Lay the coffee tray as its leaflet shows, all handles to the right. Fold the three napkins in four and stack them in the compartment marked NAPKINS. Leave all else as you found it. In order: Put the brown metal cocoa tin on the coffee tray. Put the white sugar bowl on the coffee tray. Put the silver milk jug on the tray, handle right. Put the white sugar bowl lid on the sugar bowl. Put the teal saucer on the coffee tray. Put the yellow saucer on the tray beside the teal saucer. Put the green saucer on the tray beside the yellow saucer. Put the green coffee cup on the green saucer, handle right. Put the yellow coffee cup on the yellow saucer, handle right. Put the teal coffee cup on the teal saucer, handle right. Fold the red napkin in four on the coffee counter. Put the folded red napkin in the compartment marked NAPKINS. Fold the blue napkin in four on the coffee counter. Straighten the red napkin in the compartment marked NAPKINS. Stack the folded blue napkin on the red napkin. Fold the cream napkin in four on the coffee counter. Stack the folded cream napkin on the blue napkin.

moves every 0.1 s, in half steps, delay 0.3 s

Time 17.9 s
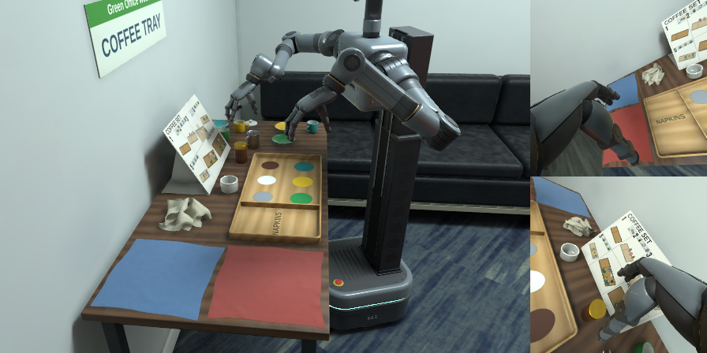C529 R478661675500600500411500454096t517487622i529606623m506607625r487541583e537610770 L532622535500600499598500519096t517513622i529394623m506393625r482393621e628627541

R498508500t500506502i499494501m500493500
R496522501t500511502i499492501m500488500r500500499
R496538503t500507501i499493501m500495500
R495550503498500500500t500504500i500495500m500495500
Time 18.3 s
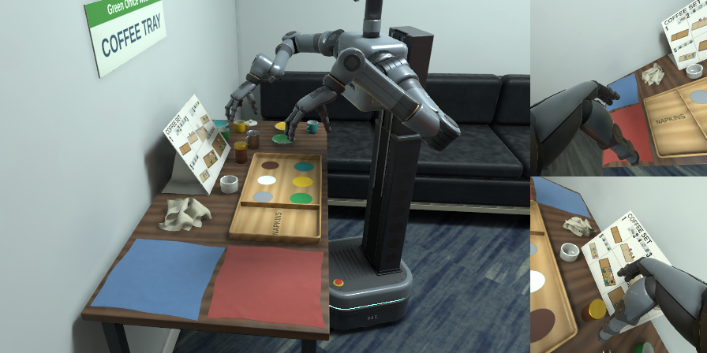C529 R478662675500600500411500454096t517487622i529605624m506606625r487540567e537610770 L532622535500600499598501519096t517513622i529394623m506393625r482393621e628627541

R491558504i500499500m500499500
R493564504t500512502i500494501m500492500r500500498
R493566504t500502500i500499500m500498500r500500501
R495566503t500509501i500495501m500495500r500500499
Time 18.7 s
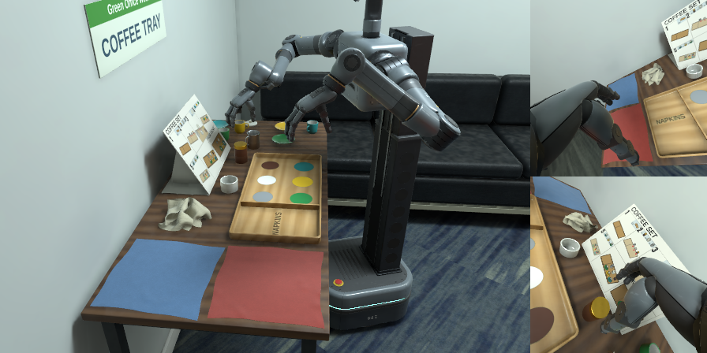C529 R477671676500600500411500454083t517497624i528596625m506597625r487540567e537614770 L532622535500600499598500519096t517513622i529394623m506393625r482393621e628627541

R496566503t500496499i500502499m500502500
R496566503r500500501e504530491
R498560500r500500501e502528489
R500556500i500501500e504528491
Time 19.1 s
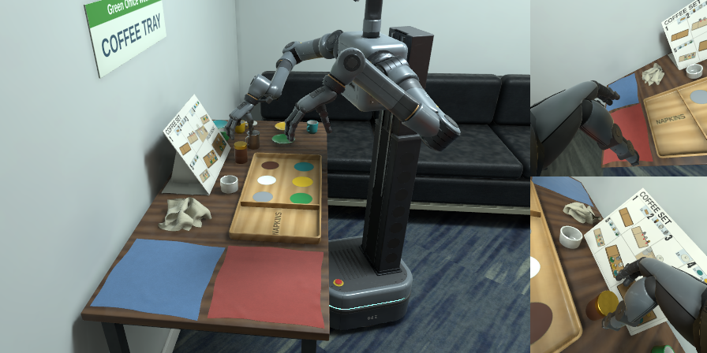C529 R476685676500600500411500454072t517504625i528592625m506592625r487540566e538621768 L532622535500600499598501519096t517513622i529394623m506393625r482393621e628627541

R500546500
R500532500
R502518500
R500506500
